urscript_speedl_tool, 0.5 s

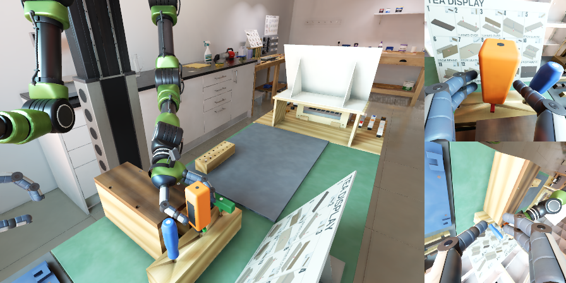R -361 307 324, 64 66 38, 16 -61 78, 25, tips 0 -22 145, 12 21 147, -12 21 147. L -39 373 385, 65 40 -65, -72 3 -70, 61, tips 0 40 145, 12 -39 147, -12 -38 146. Base. Camera 534, -1 46 89, 100 1 0

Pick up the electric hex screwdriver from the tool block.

speedl(in_tool([0.000, 0.000, 0.000, 0.00, 0.00, 0.00]), a=5) # right
rq_move(202) # right
set_thumb([0.000, 0.000, 0.000]) # right
set_index([0.000, 0.000, 0.000]) # right
set_middle([0.000, 0.000, 0.000]) # right
speedl(in_tool([0.000, 0.000, 0.000, 0.00, 0.00, 0.00]), a=5) # left
rq_move(191) # left
set_thumb([0.000, -0.033, 0.000]) # left
set_index([0.000, 0.033, 0.000]) # left
set_middle([0.000, 0.033, 0.000]) # left
set_base([0.000, 0.000, 0.000])
